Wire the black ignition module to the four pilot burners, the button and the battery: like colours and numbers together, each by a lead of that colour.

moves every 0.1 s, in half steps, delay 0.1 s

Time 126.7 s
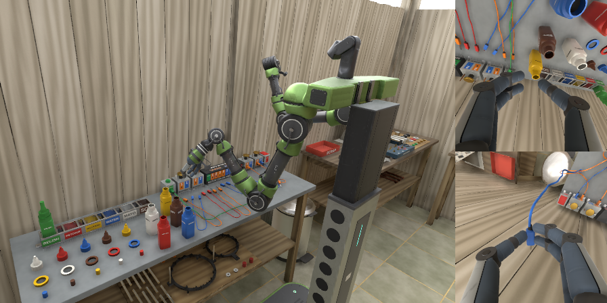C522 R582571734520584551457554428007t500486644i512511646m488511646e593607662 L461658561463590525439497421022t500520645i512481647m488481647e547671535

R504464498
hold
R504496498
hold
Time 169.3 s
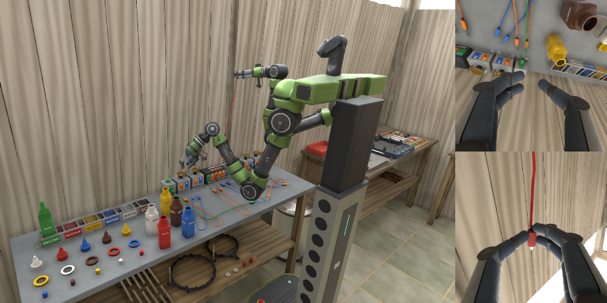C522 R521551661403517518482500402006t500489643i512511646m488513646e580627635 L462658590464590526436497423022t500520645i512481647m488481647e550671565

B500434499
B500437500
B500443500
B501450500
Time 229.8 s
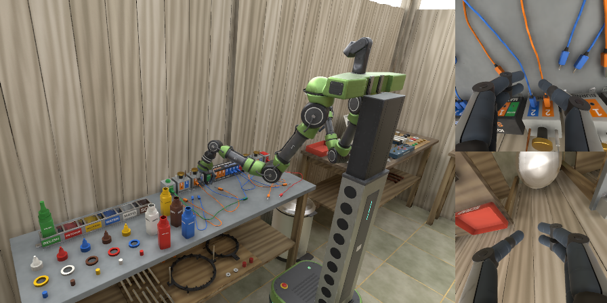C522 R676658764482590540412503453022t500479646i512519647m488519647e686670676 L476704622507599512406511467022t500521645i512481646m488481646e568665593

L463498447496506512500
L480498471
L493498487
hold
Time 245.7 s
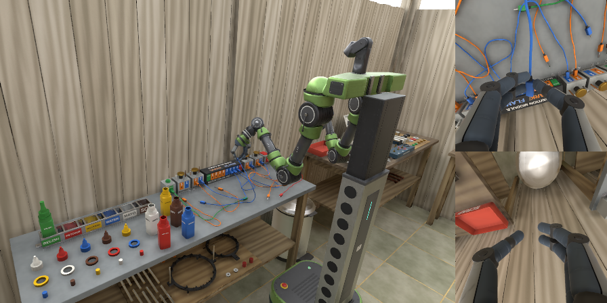C522 R676658764482590540412503453022t500479646i512519647m488519647e686670676 L524677653488599503409490461005t500510643i512490646m488487646e590670601

L486572543519486461500
L484572541520486462500
L486570543520486462500
L486572543522486464500
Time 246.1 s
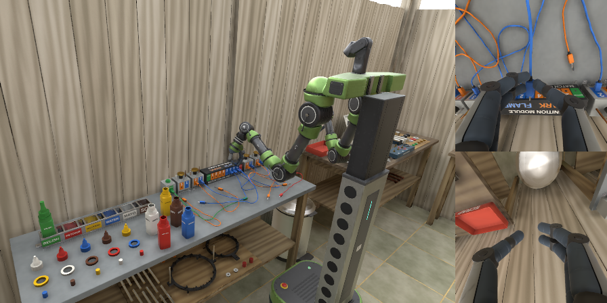C522 R676658764482590540412503453022t500479646i512519647m488519647e686670676 L522692663513598516414519453005t500510643i512490646m488487646e583668604

L486572543522486464500
L484574541522486466500
L484572539517488473500
L484568533512492482500
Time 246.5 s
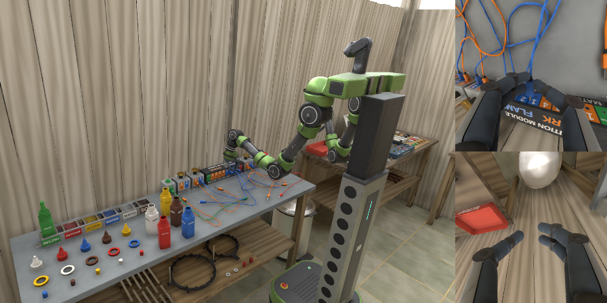C522 R676658764482590540412503453022t500479646i512519647m488519647e686670676 L520705671532590529425543450005t500510643i512490646m488487646e577666606

L484558526
L486546517504498498500
L492526509
hold
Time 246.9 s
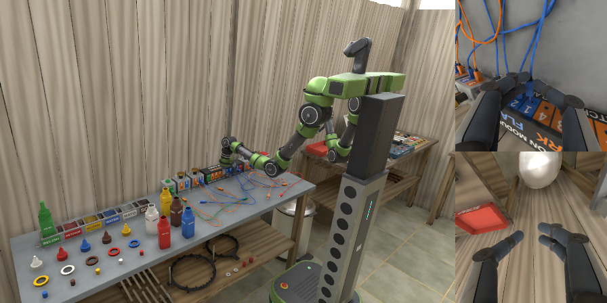C522 R676658764482590540412503453022t500479646i512519647m488519647e686670675 L517713675535588532427547450005t500510643i512490646m488487646e575664608

hold
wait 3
L500500497
hold
hold
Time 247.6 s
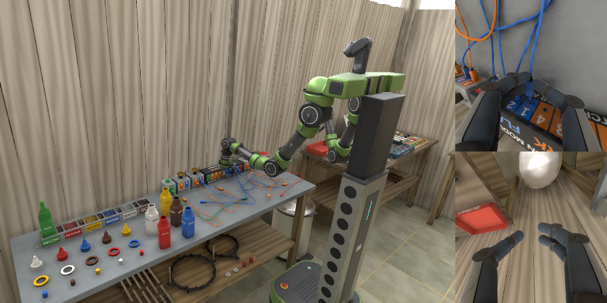C522 R676658764482590540412503453022t500479646i512519647m488519647e686670676 L517714675534588532427547450005t500510643i512490646m488487646e575664608

L500498497
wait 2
L496498505
L491496511498500499500
L487496516
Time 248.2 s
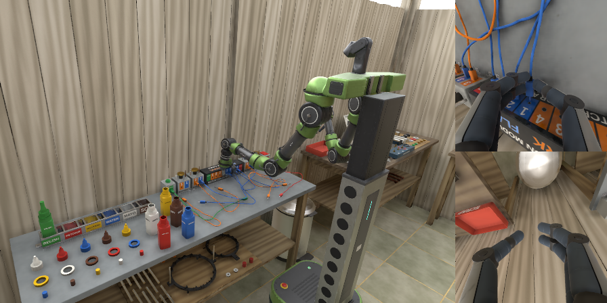C522 R676658764482590540412503453022t500479646i512519647m488519647e686670676 L516714676535588532428547449005t500510643i512490646m488487646e574663609

L483498517
L483500517
L482498519
L484498520
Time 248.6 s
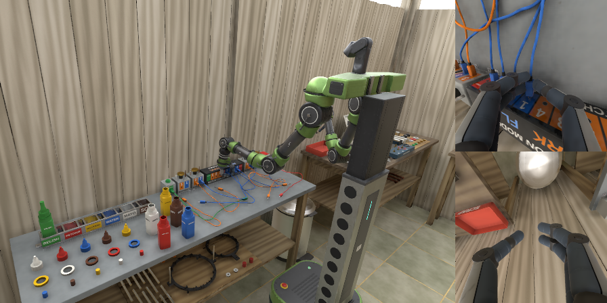C522 R676658764482590540412503453022t500479646i512519647m488519647e686670675 L514714679536588531428547449005t500510643i512490646m488486646e571661612

L481496523502500501500
L481496520
L486496514
L496498502
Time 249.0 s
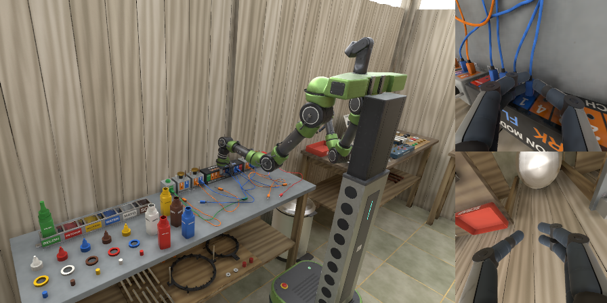C522 R677658764482590540412503453022t500479646i512519647m488519647e686670676 L513714680536588530428547450005t500510643i512490646m488486646e569659614

L503498493
L505498491
hold
hold
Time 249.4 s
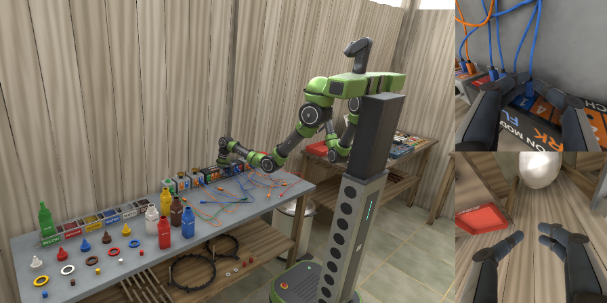C522 R676658765482590540411503454022t500479646i512519647m488519647e686670676 L513714679535588531427547450005t500510643i512490646m488486646e570661612

hold
hold
hold
Lt500481490i500517492m500519492
Lt500492496i500507496m500510496
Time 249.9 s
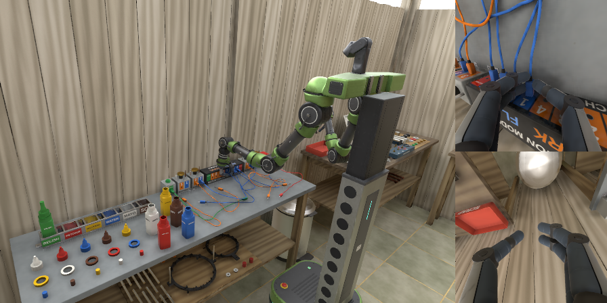C522 R676658764482590540412503453022t500479646i512519647m488519647e686670676 L513714679535588532427547450006t500510643i512490646m488486647e571661612

Lt500505501i500496500m500499499
Lt500510503i500491501m500495500
Lt500510502i500491501m500495500
Lt500507502
Lt500502500i500498500
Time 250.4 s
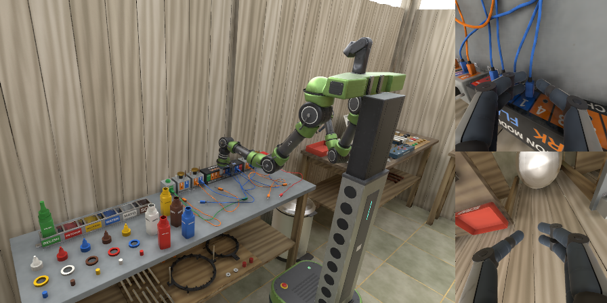C522 R676658764482590540412503453022t500479646i512519647m488519647e686670675 L514714679535588532427547450021t500520645i512482647m488481646e571661612

hold
L499488494m500501500
L495468483
L492452462499496502500
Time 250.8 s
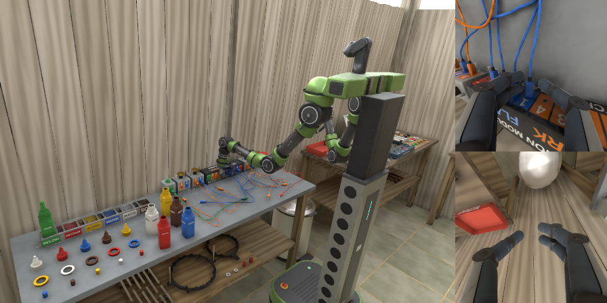C522 R676658764482590540412503453022t500479646i512519647m488519647e686670675 L513712678535588531427547450022t500520645i512481646m488481647e571661611

L488446442499488504500
L482456421495478509500
L469472408493468512500
L460488400490462512500
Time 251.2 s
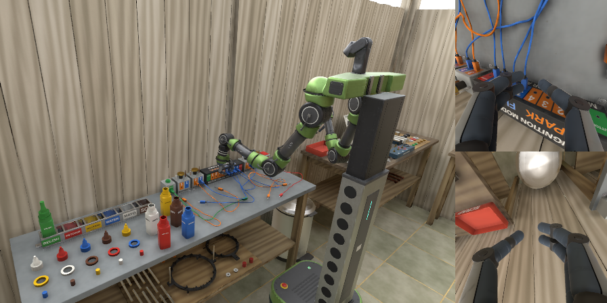C522 R676658764482590540412503453022t500479646i512519647m488519647e686670675 L509704664525591533433541438022t500520645i512481646m488481646e573664606

L454498398489460514500
L451500399489460514500
L451500399487460513500
L451498399486460514500
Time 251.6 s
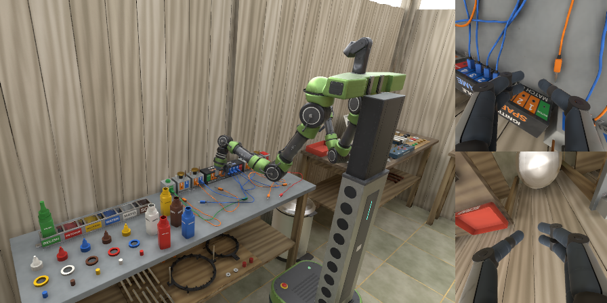C522 R676658764482590540412503453022t500479646i512519647m488519647e686670676 L501704648512594532445533423022t500520645i512481646m488481646e575667599

L451498399484460513500
L451500399484460513500
L451498399484458510500
L451500399482458509500
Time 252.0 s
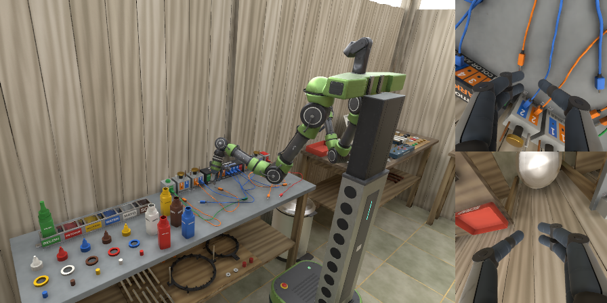C522 R676658764482590540412503453022t500479646i512519647m488519647e686670676 L491704630497597524464522409022t500520645i512481646m488481646e574667595

L451498399482460509500
L451500401482462509500
L455498407484462507500
L463500421486468504500
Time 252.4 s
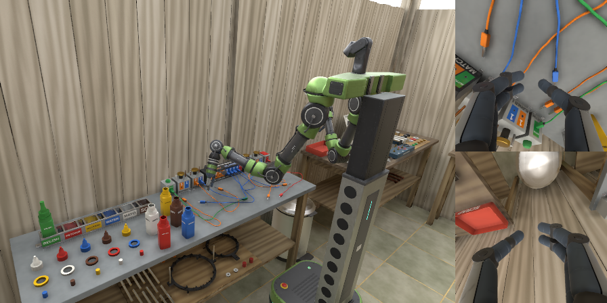C522 R676658764482590540412503453022t500479646i512519647m488519647e686670676 L482704613488598513487511402022t500520645i512481646m488481646e570666593

L473498445489478504500
L485498467492488501500
L494498485
hold
